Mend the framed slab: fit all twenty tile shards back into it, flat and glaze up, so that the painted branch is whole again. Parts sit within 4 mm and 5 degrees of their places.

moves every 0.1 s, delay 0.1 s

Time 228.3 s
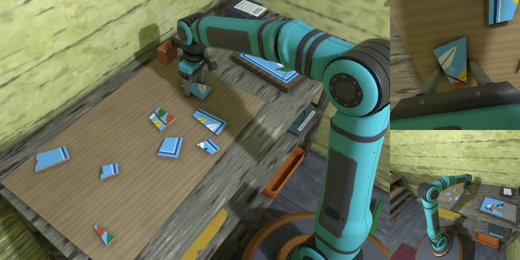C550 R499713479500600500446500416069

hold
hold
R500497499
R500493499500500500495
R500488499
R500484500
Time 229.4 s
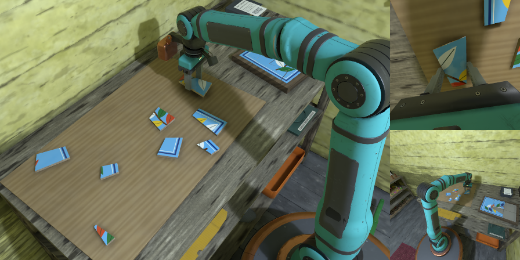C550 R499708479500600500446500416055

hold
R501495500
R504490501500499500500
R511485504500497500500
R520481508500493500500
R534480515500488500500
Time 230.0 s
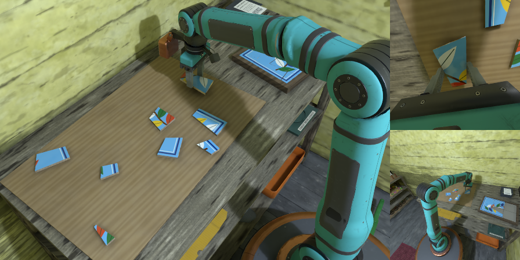C550 R501705480500600500448500415055

R546480522500483500500
R559482528501479500500
R566485531501477499500
R571488533501475499500
R573491534500474499500
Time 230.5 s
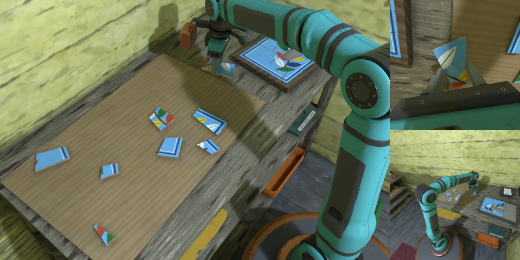C550 R522698490499600500472500404055

R575494534500473499500
R575496534500473499500
R576498534500473499500
R575500535500473499500
R575502535500473499500
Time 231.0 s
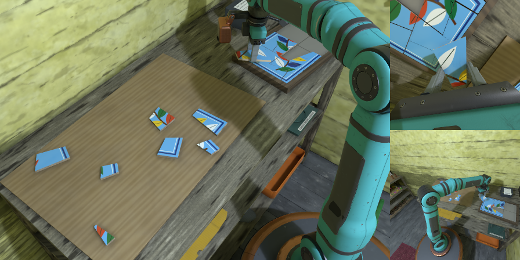C550 R552696505500600500511500401055

R574504534501474499500
R571507532501475500500
R567510530501476500500
R559513527500479499500
R549515523500482499500
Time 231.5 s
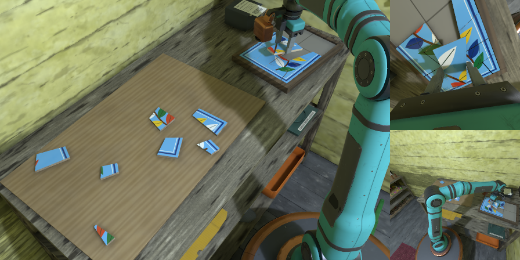C550 R582699520499600500546501411055

R536515517500487499500
R524514511501491499500
R513511505
R506507502
R502504500500499500500
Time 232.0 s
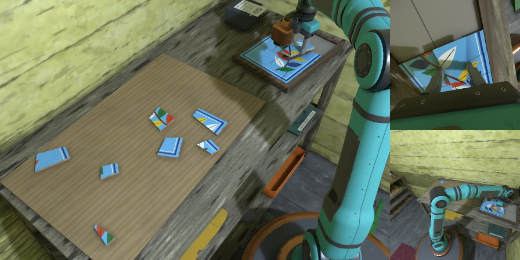C550 R594705526500600500560500420055

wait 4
R500498499
hold
hold
hold
R499500499
R499502499
R499504498
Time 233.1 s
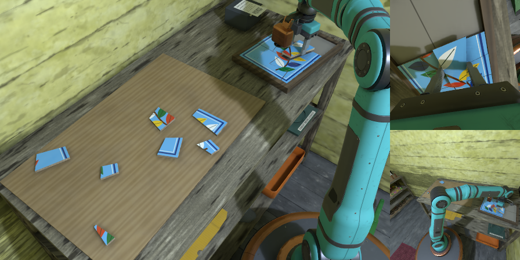C550 R595706526500600500560500420055

R500504498
R499503497
R498502497
R497501497
hold
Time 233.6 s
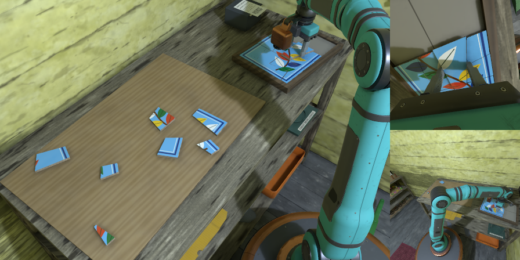C550 R594709526500600500560500420055

R499499498
hold
hold
R500498499500500500510
R500498499500500500506
hold
